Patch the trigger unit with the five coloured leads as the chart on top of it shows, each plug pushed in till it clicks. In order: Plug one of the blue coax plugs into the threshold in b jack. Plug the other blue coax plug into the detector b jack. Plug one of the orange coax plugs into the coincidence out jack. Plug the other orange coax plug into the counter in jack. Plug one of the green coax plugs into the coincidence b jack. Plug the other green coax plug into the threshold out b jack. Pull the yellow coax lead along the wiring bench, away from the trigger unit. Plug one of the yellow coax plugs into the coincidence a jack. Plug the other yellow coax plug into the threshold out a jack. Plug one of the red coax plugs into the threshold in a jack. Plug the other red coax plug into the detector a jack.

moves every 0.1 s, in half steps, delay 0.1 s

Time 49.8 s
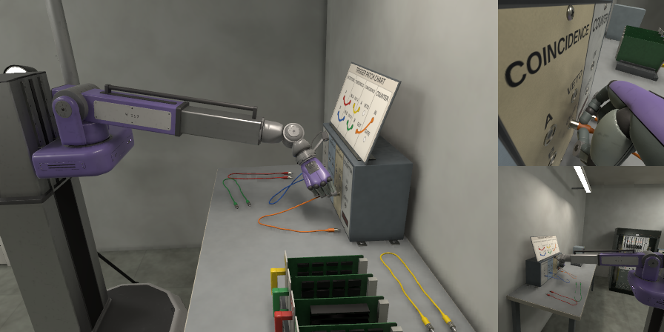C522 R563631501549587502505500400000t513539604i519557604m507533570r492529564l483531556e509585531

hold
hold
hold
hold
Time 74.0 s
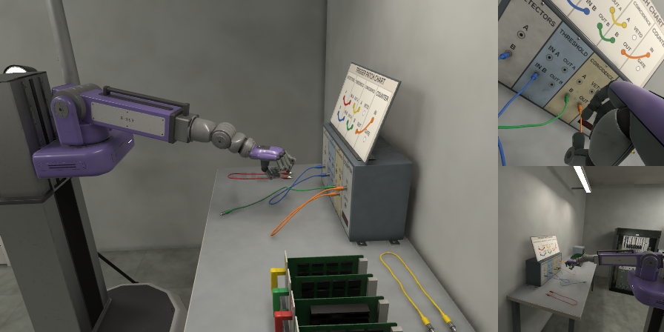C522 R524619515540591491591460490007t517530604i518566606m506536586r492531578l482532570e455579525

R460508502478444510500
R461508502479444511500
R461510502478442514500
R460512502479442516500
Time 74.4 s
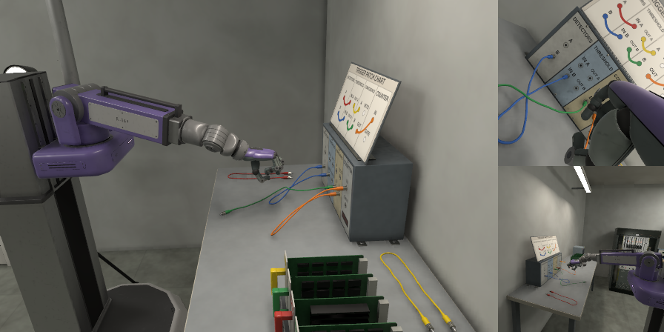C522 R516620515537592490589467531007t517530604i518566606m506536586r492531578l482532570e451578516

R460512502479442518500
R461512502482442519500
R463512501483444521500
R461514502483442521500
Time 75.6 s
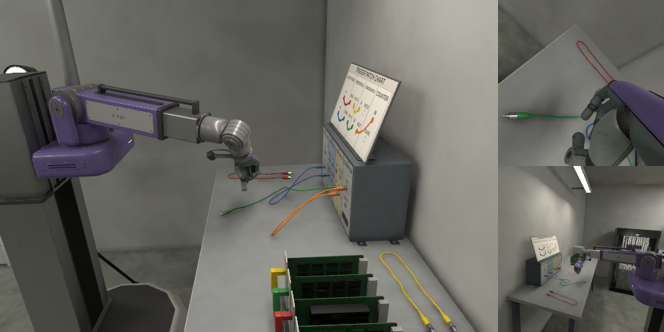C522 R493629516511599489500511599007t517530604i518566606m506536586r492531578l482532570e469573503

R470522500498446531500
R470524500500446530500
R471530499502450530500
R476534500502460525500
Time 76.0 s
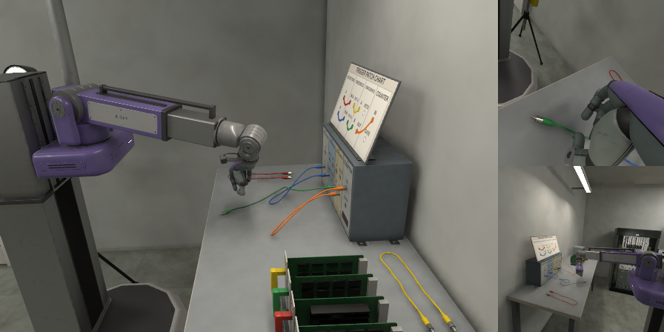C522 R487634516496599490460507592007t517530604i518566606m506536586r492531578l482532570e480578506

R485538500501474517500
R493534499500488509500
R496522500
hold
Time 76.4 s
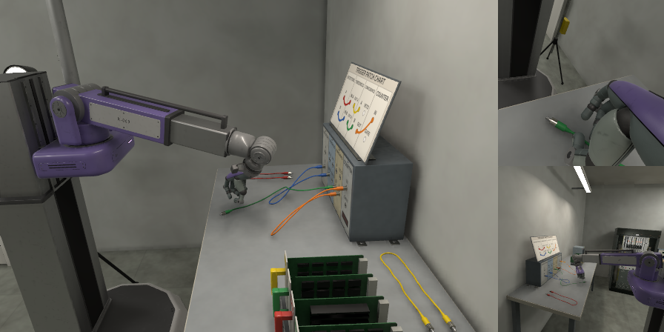C522 R483641516486599490442500582007t517530604i518566606m506536586r492531578l482532570e486587508

hold
R496500500
R485512496
R473524494500498500500
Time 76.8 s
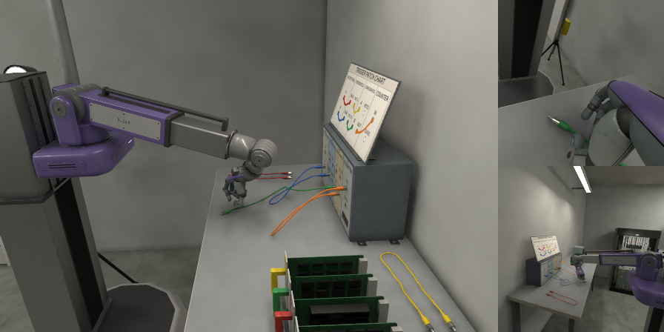C522 R482642516486598489442500581007t517530604i518566606m506536586r492531578l482532570e486588509

R473532494
R483532496
R492526497
R497520499
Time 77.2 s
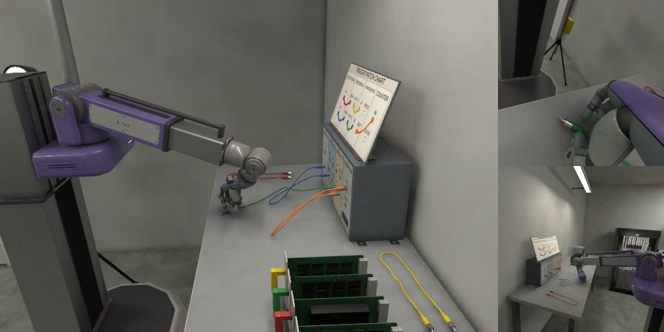C522 R478649515486598489441500581007t517530604i518566606m506536586r492531578l482532570e482593508

hold
hold
hold
Rt500503500i500496499
Rt500505500i500495499
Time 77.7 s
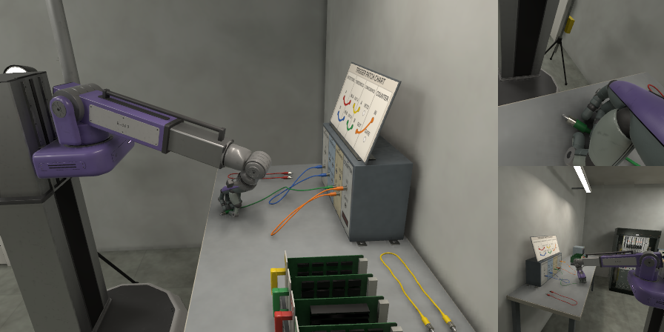C522 R478651515486598489441500581006t517530604i518566606m506536586r492531578l482532570e482596508

Ri501495499
Ri501495499
Ri501495499
Rt500501500i500495499
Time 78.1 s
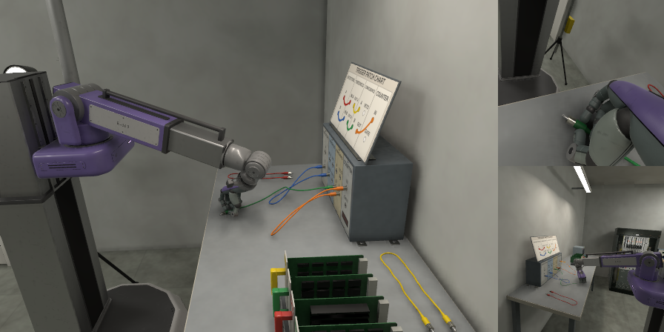C522 R478651515486598489441500581000t517535604i519560604m506536586r492531578l482532570e482595508

R497500499t500503500i500495499
R497502499t501504497i501496497
R499504498t502513491i503488491m500498497r500499497l501500497
R499504498t504521484i505482484m500498496r500499496l502499496
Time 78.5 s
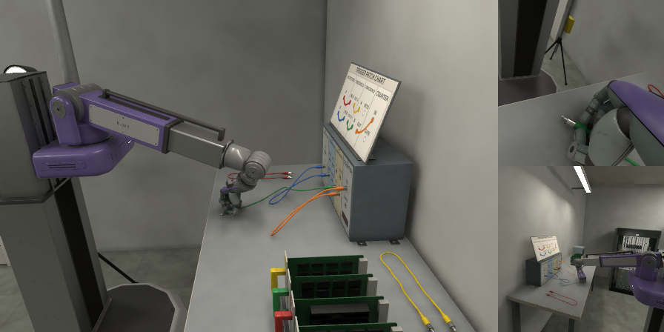C522 R478651515486598489441500581000t517536604i519556603m506536586r492531578l482532570e482596508

R498504501t504523484i505481484m500498496r500499496
Rt503524483i505480484m500498496r500499496l501499496
Rm500498496r500499496l501499496
R497504499t503524482m500499496r500499496l501499496
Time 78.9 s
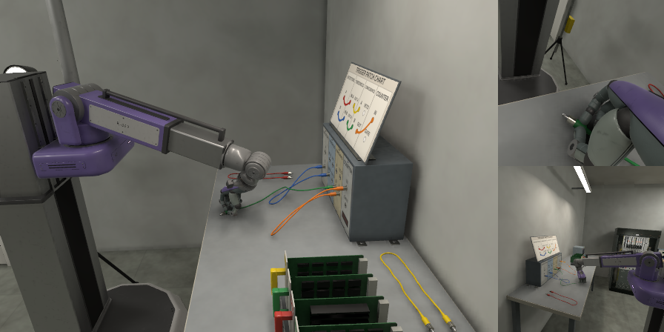C522 R478651515486598489441500581000t518537604i520555602m507534581r492530574l483531565e482596508

Rm500499496r500499496l501500496
Rm500499496r500499496
Rm500499496r500499496l500500498
Rm500499496r500499496l500500498
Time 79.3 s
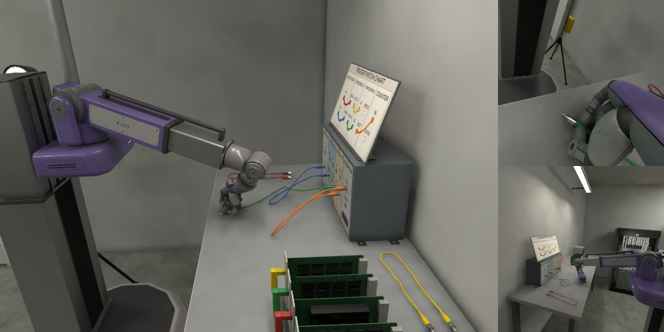C522 R478651515486598489441500581000t518538604i519555602m507532576r492528569l484530560e482596508

hold
Rm500500497r500500497l500501499
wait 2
R498492501t503523481m500501498r500501498l501500500
R498484501
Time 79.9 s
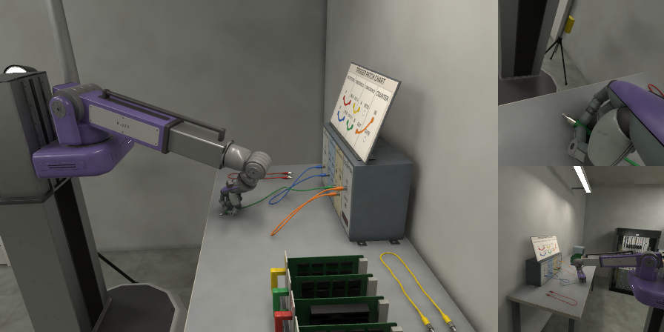C522 R478651515486598489441500581000t518538604i519556602m507532571r492528566l483531557e482596508

R500466500501502497500
R504452500500508496500
R512450502500524489500
R521456504497538484500
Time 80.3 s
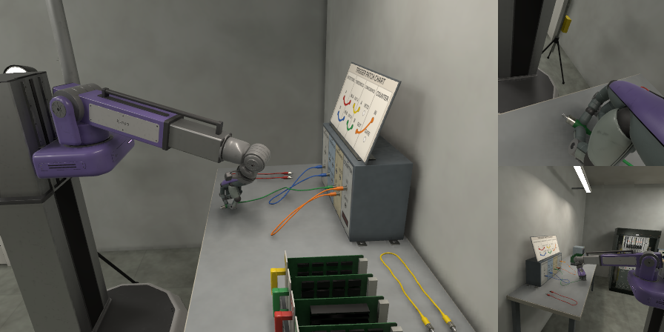C522 R479644516487599490445502583000t518538604i519556603m507533570r492529565l483531557e481590508

R526466504497548477500
R531472506498554475500
R531480506502556475500
R533484505504558474500
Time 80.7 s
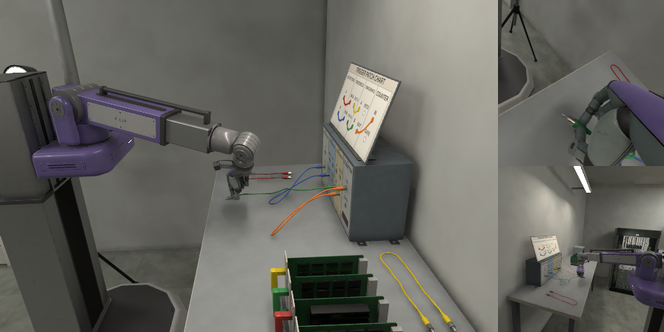C522 R485637517499600491478509597000t518538604i519556603m507533570r492529565l483531557e474581505

R533488505505558476500
R535488505507558475500
R535490506509560476500
R534490507510558478500
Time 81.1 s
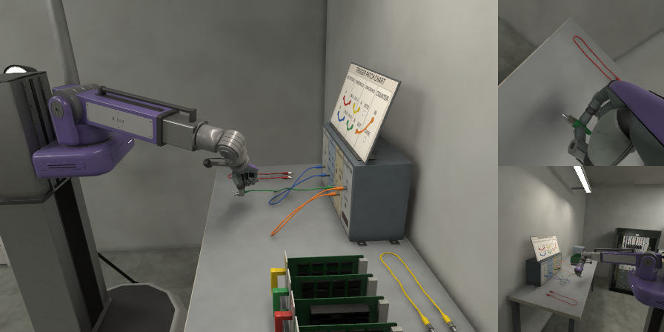C522 R493635518512599492520505598000t518538604i519556603m507533570r492529565l483531557e464579504

R535490506513558479500
R537492506515558478500t502523480r499500498
R537492504515560480500
R535492505517558484500
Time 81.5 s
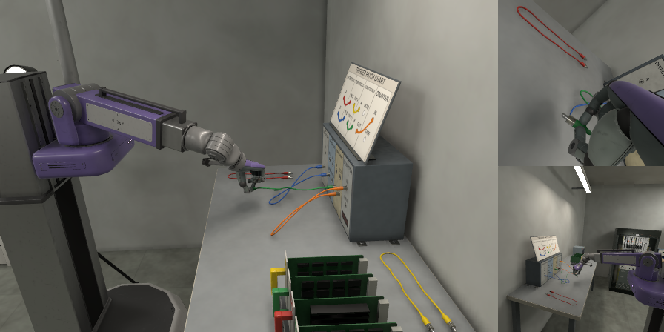C522 R501633519523597494558491581000t518538604i519556603m507533570r492528565l483531557e455580507

R535490506520558485500
R536492508520558485500
R535492506520558487500
R537490506521558489500
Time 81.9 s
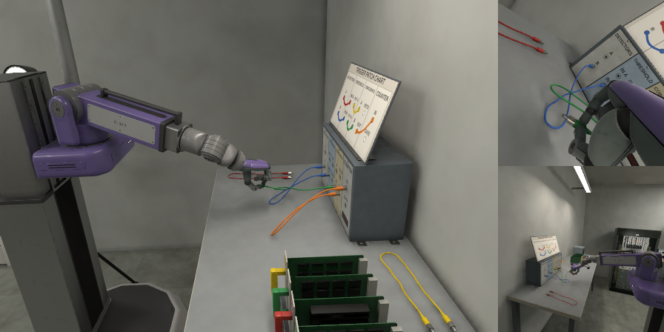C522 R509631521530595497584475549000t518538604i519556603m507533570r492528565l483531557e450583513

R537488506524558490500
R536488508524556490500
R534490507523556492500
R532490508524554494500
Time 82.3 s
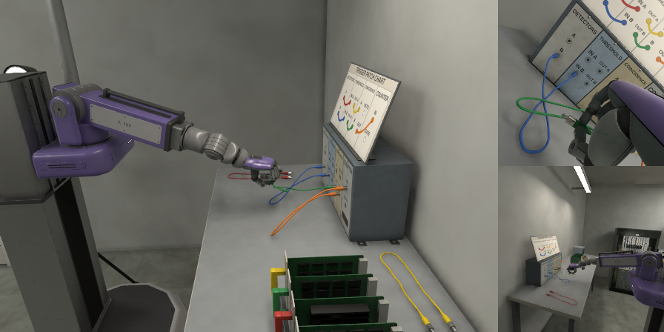C522 R517629522535594500593465507000t518538604i519556603m507533570r492528565l483531557e450585522

R530488509525552493500
R530488509524548494500
R530488509524548496500
R529488507526550495500
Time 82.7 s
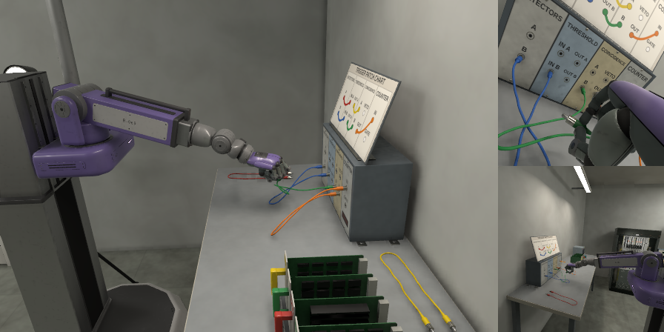C522 R524627524538592503588465467000t518538604i519556603m507533570r492528565l483531557e454585531

R530486504529554496500
R532486503531556495500
R533488505531554497500
R533492505532554499500
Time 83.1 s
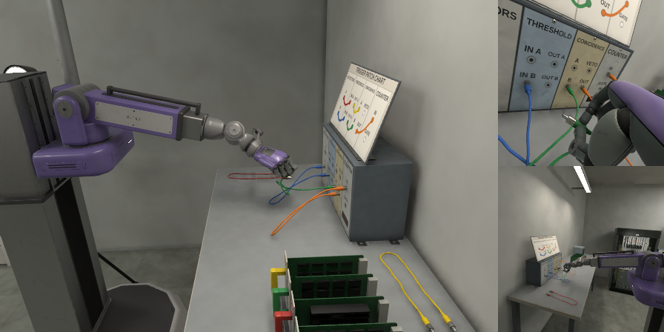C522 R530624526542590507568474431000t518538604i519556603m507533570r492528565l483531557e462583540

R535492505535554500500
R537496504535552500500
R538504503536552502500t502523479i505479483
R544514501536552502500
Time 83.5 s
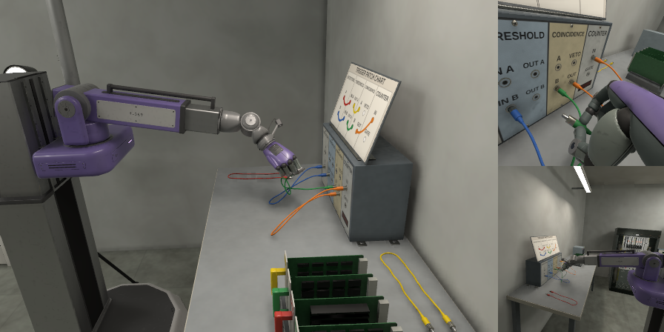C522 R538623527546588513537494407000t518538604i519556603m507533570r492528565l483531557e475579545

R550528500532546503500
R557544497526534504500
R557550497517522504500
R547540497507510501500
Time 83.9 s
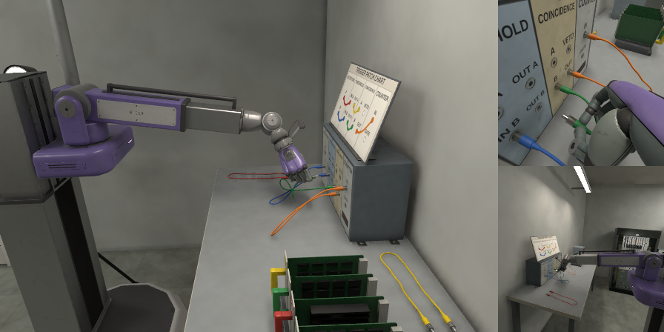C522 R549631527548586517508515401000t518538604i519556603m507533570r492528565l483531557e493580547

R530526500
R513510499
R502500499t504524480i506477480
hold
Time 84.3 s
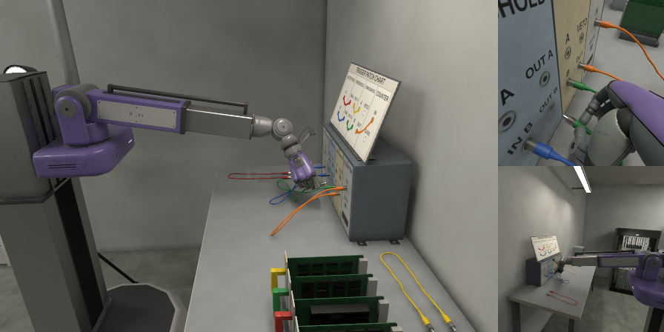C522 R555636527548586517505517402000t518538604i519556603m507533570r492528565l483531557e501585547

hold
R506490498
R514486496
R516488497
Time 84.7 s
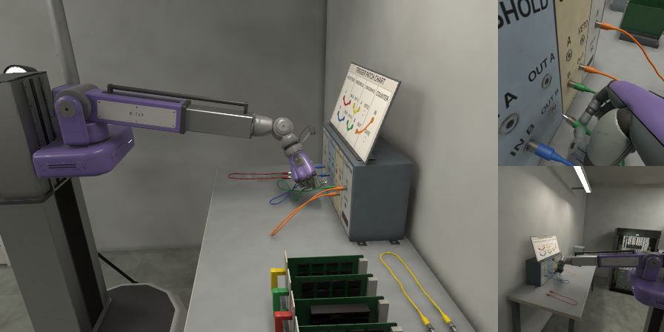C522 R556635527548586517505517402000t518538605i519555603m507533570r492528565l483531557e501585547

R514494498
R513496499
R511498500
R506498499
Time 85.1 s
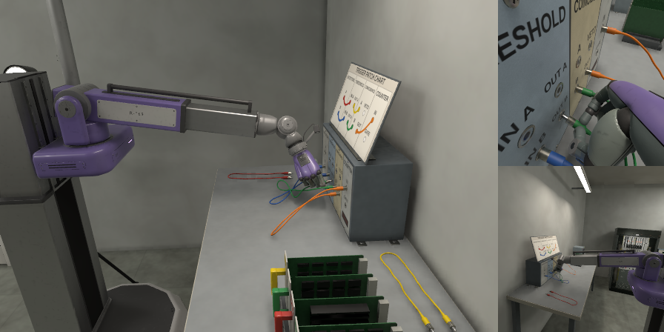C522 R559634527548586517505517402000t518538605i519555604m507533570r492528565l483531557e505584546

hold
hold
R501494497
R501492497
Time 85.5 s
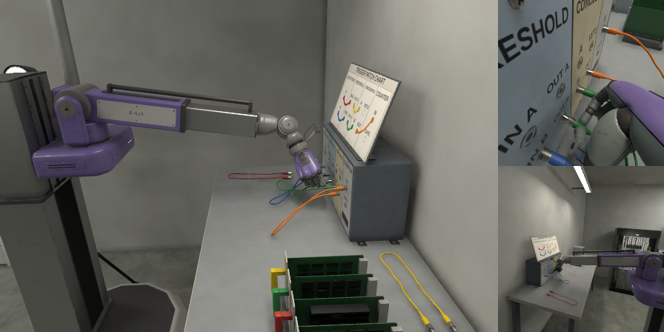C522 R559634527548586517505517402000t518538605i519555604m507533570r492528565l483531557e506584546

R503490497
R505488496
R507488497
R512490497
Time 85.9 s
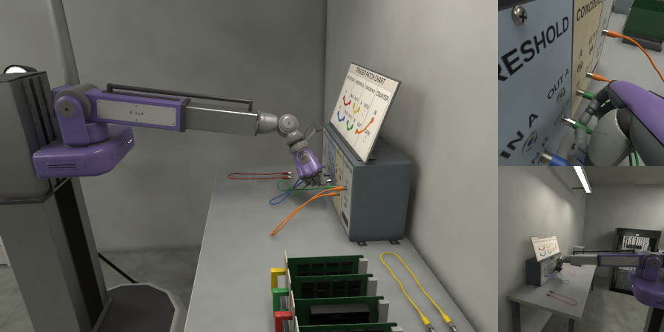C522 R560632527548586517505517402000t517538605i519556604m507533570r492528565l483531557e506582546

R514494498
R515496500
R517498499
R520498500
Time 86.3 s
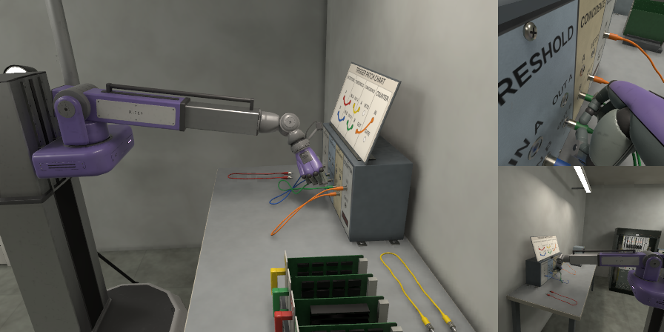C522 R561631526548586517505517402000t515538605i519556604m507533570r492528565l483531557e507582546

R520498500
R515498500
hold
R515500500
hold
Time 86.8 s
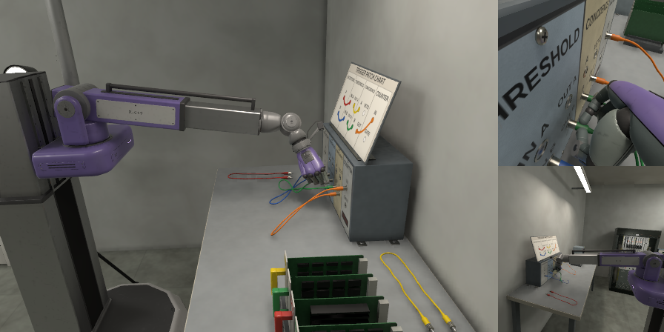C522 R562631526548586517505517402000t515538605i519556604m507533570r492528565l483531557e509582546

hold
R506498499502500499500t503514491i503487491r500500499
R499498498t500500499i500500499r500500501l500500501
R499498498500500500500t500499500i500501500r499500500l499500500
R499496498t500499500r500500499l501500500
R492486497t500499500i500501501r500500499l501500500
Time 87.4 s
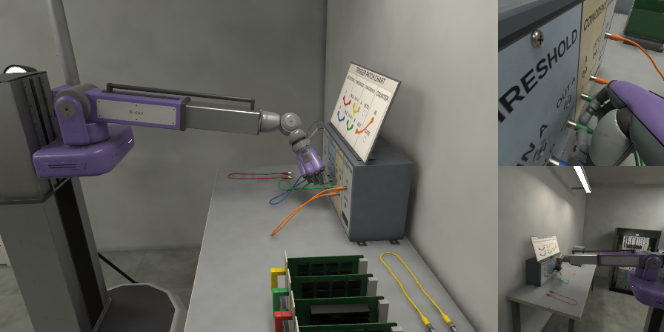C522 R562631526549586518505517402000t515537605i519557604m507533570r492528565l483531557e508581546

R480472494t500499500
R462454488497496499500t500495501i499505501m500500501r500500501l500500501
R446442482496490500500t502492500i499508501m500502505r500501506l500501505
R430434474489474500500i499507500m500501510l500499507
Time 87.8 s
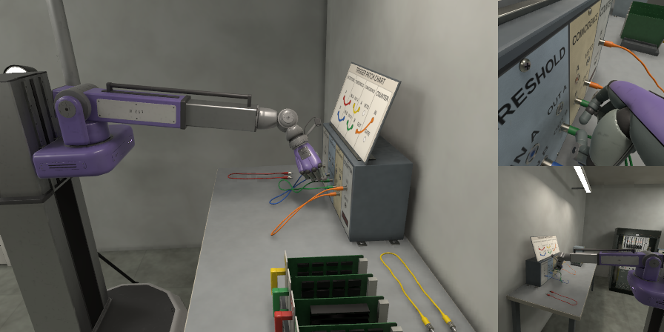C522 R558626525549586517506517402000t514535605i519559605m507533570r492528565l483531557e504577545

R417428464482456499500t502498499m500502512l499501507
R417436460480444500500r499501503l500500504
R423444459484440498500m500501503r499501503l500501503
R431452456488438498500m499501503r500501503l500501502
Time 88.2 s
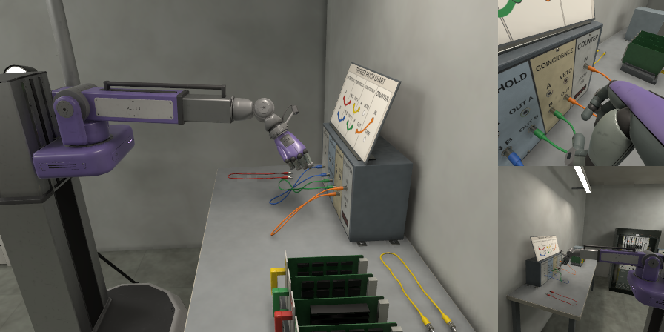C522 R543612519543588521533506406006t517529605i518566605m507535582r492529572l482531564e484567536

R435456456493440499500m499501503r500501503l500501502
R443462459497444499500t501500500r500501503l500501502
R452468464499450498500m500501502r500501503l500501505
R465474474501462497500
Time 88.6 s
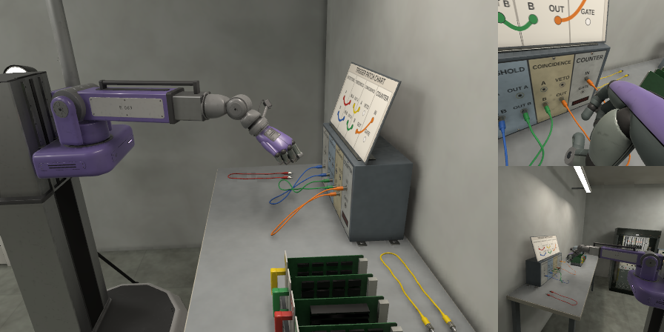C522 R529604511533589532569501427006t517530604i518566605m506536585r492531576l482532567e467560519

R475482483501472497500l500500502
R485490491l500500501
R494496496500494500500
hold
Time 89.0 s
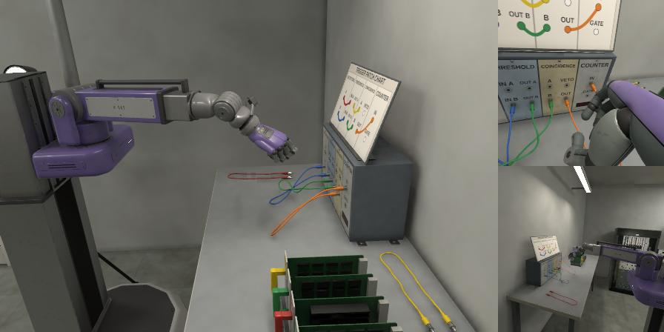C522 R523600507527588539582500443007t518530604i518566605m506536586r492531578l482532570e462558510

hold
hold
B501497500
B504488500
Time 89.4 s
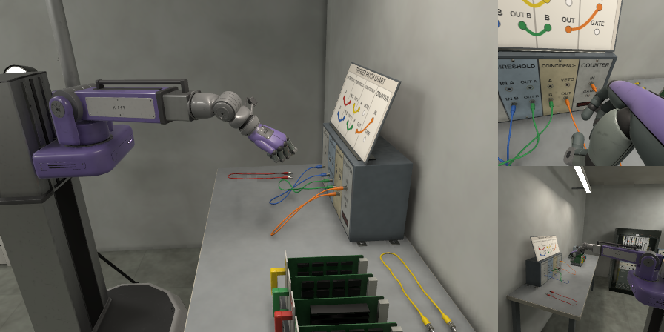C522 R523600507527588539582500443007t518530604i518566605m506536586r492531578l482532570e462558509

B508474500
B512461500
B514452501
B517445501
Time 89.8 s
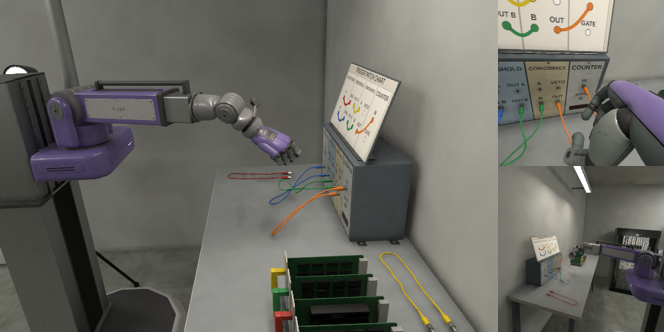C522 R526600497527588539582500443007t518530604i518566605m506536586r492531578l482532570e465558499

B518442500
B518441500
B516445500
B514453500
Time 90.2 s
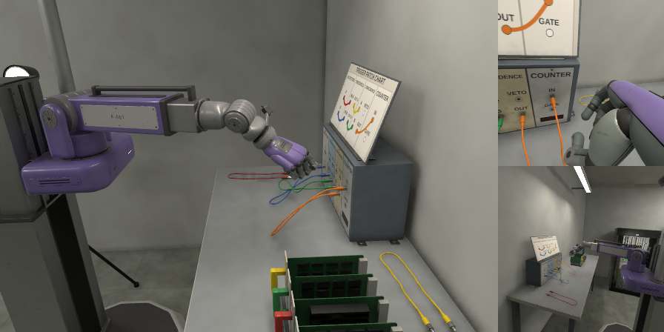C522 R534600473527588539582500443007t518530604i518566605m506536586r492531578l482532570e472558475

B511463501
B508474501
B504488500
hold
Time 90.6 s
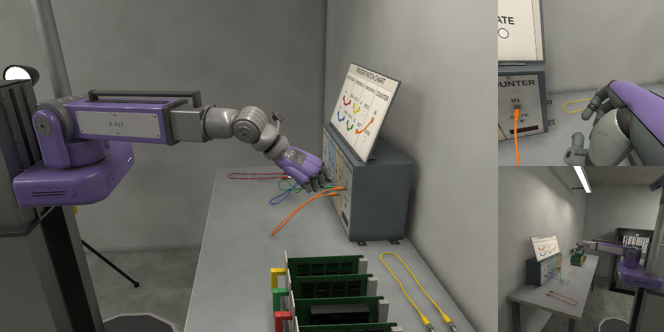C522 R539600456526588539583500444007t518530604i518566605m506536586r492531578l482532570e477558459

hold
hold
hold
hold
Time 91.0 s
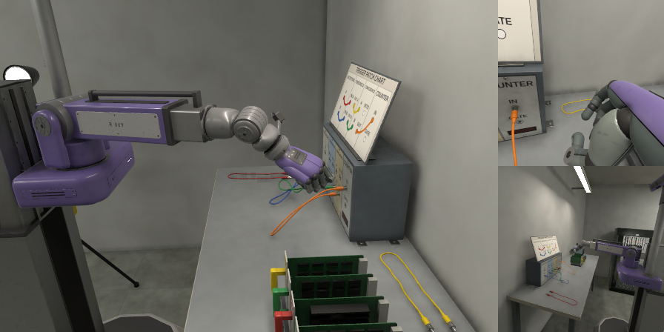C522 R539600456527588539583500444007t518530604i518566605m506536586r492531578l482532570e478558458

hold
R513512494493494499500t500501500i500499500
R530526489488488497500t500501499i500498499
R550544485481482497500t500506497i501494497m500499498r500499498l501500499
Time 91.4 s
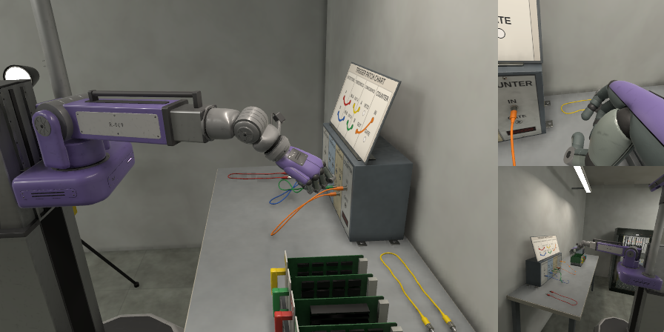C522 R540600455526589538583499445006t518530604i518566605m506536586r492531578l482532570e479558458

R561554480475478498500t500501500i500499500m500500501r499500500l500500501
R572564475471472499500t500504498i501496498m500500499r500499498l501500499
R576568474472470501500t500498501i500501501m500501501r500500501l500500501
R579572472476468506500t500499501
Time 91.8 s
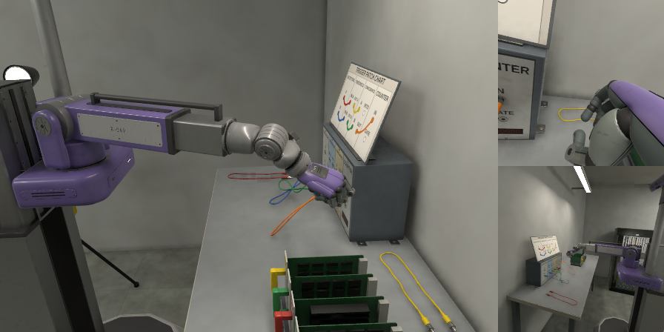C522 R552612451522594527591490460001t518533603i518563604m506536586r491531578l482532570e491567454

R579572472480468509500
R579574470485468511500
R572574471489470514500r500500499
R561572474493474514500
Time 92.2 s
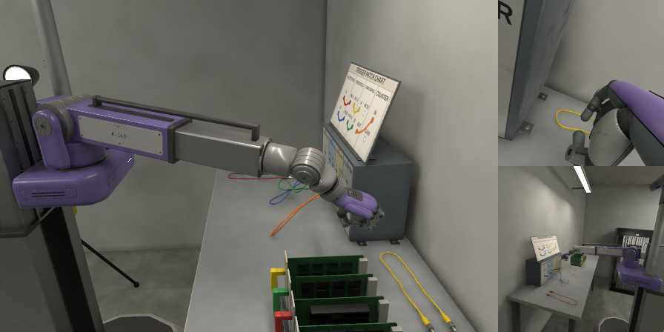C522 R569627445512598517598491483003t518532604i518563604m506537586r492531579l482532570e512578446

R548564481497480512500
R528554488497488508500
R509542496
R500520500
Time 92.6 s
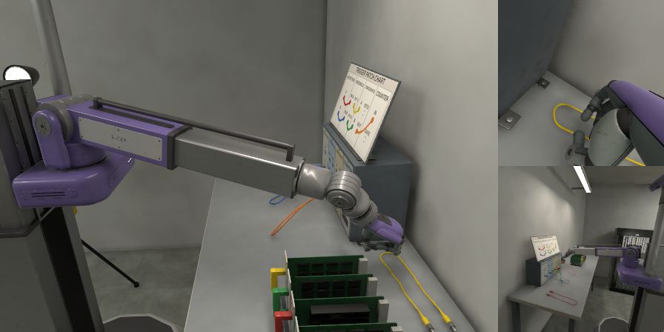C522 R579642441500599514600500499003t518532604i518563604m506537586r492531578l482532570e528588439

R498504501500500500500
hold
hold
R504506514
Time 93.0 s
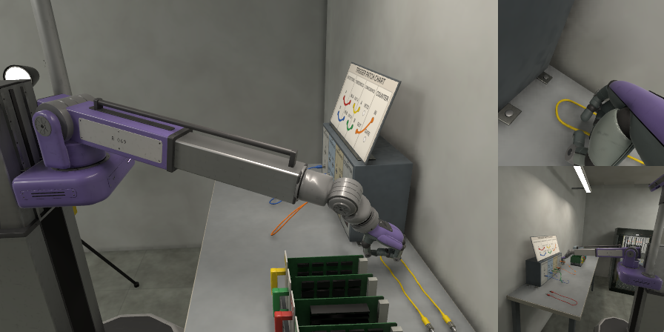C522 R579645441500599514600500499003t518532604i518563604m506537586r492531578l482532570e528590439

R509516525
R509526525
R504526514
R501522506
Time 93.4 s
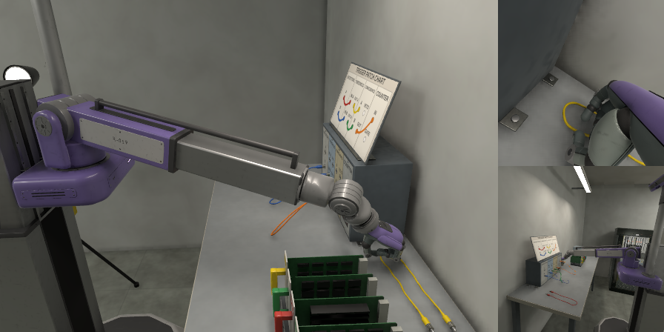C522 R581648445500599514600500499003t518532604i518563604m506537586r492531578l482532570e530593442

R499514503501500497500
R498508501
hold
hold
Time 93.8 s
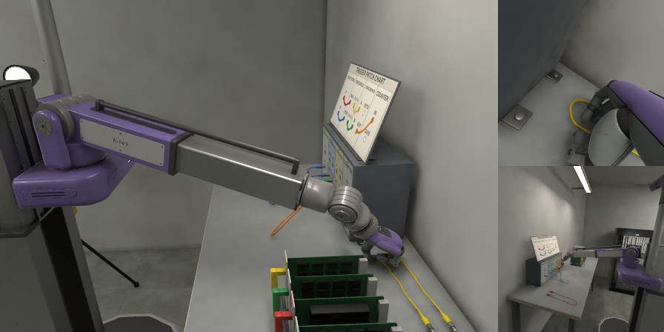C522 R581651445501599514600499499003t518532604i518563604m506537586r492531578l482532570e530597443

Rt500503501i500497500
R498502501499500503500t500505500i500496499
R498504501i501496499
Ri501496499
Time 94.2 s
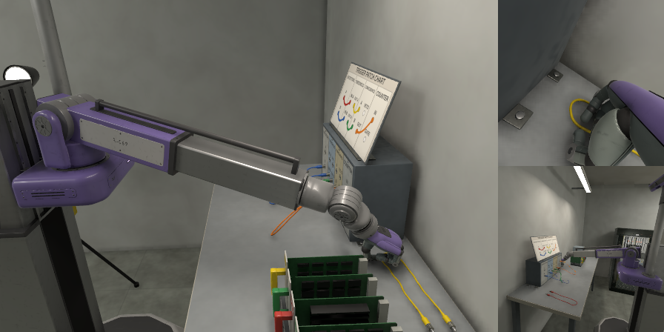C522 R581651445500599514600500499000t518535604i519561604m506537586r492531578l482532570e530597443

Ri501496499
R500504500i500496500
R494504501t500503501i500496500
R484504503500498500500t500504501i500496499
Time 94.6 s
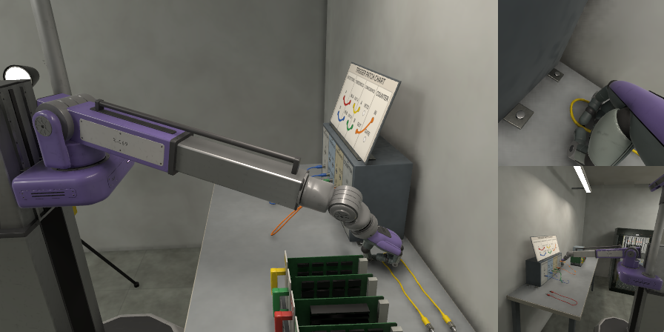C522 R581652445500599514600501499000t518536603i519556603m506537586r492531578l482532570e530597443

R467502505500496500500t500503501i501495498
R447502508500494500500t500501501i501495498
R428502510500492500500t500501501
R413502512500490500500i500499499
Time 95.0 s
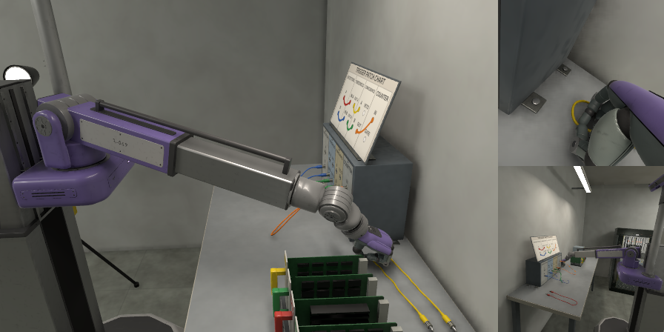C522 R574652447500599513600500502000t518541603i520554603m506537586r492531578l482532570e525597444

R406502510500488500500t500502501
R401502508501488502500
R400502506501488502500i500499499
R400502506501488502500t500501501i500499499
